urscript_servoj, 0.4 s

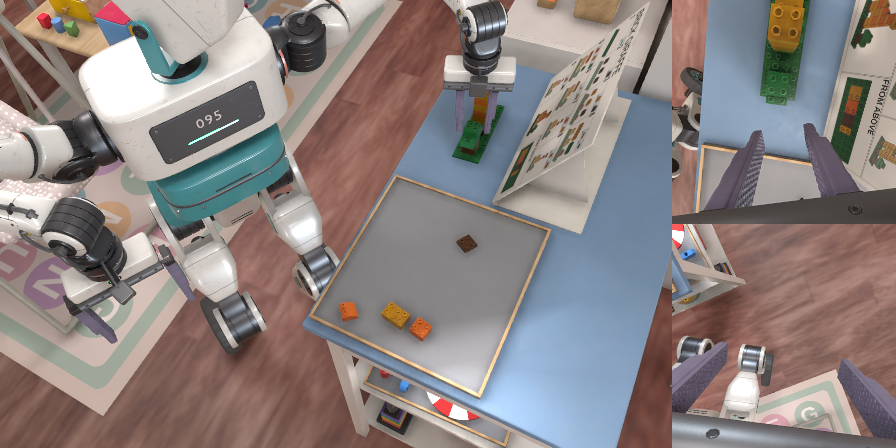R joints -25 135 41 117 129 -79 48, 370 -241 990, 0 0 -100, 0 -100 0, 128. L joints 77 104 -66 118 -82 99 -25, 287 489 907, 0 1 -100, 65 76 0, 46. Torso joints 270. Camera 932 -99 1829, -53 20 -82, 50 86 -11
servoj([-0.4345, 2.3555, 0.7131, 2.0361, 2.2519, -1.3727, 0.8419]) # right
rq_move(0) # right
servoj([1.3510, 1.8122, -1.1493, 2.0561, -1.4327, 1.7321, -0.4381]) # left
rq_move(163) # left
set_torso([0.270])

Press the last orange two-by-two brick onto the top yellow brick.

servoj([1.2975, 1.4775, -1.1226, 2.0455, -1.5127, 1.7348, 0.1292]) # left
